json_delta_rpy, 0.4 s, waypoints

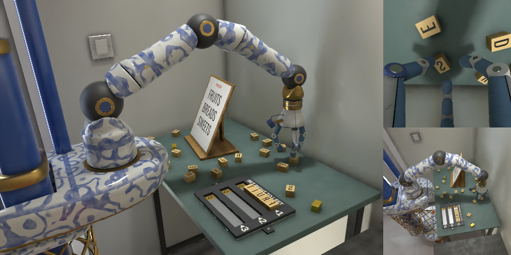R 631 -110 51, 0 0 -100, 49 87 -1, 44, tips 0 -30 147, 27 15 146, -26 15 147. Base. Camera -68 -804 523, 40 84 -36, 89 -46 -8

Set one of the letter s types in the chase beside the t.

{"arm": {"position": {"x": 0.1, "y": 0.1, "z": -24.1}, "rotation": {"roll": 0.0, "pitch": 0.0, "yaw": -0.1}, "thumb": {"thumb_x": 0.0, "thumb_y": -0.1, "thumb_z": 0.0}, "index": {"index_x": 0.8, "index_y": 0.7, "index_z": 0.1}, "middle": {"middle_x": -0.7, "middle_y": 0.5, "middle_z": 0.1}}}
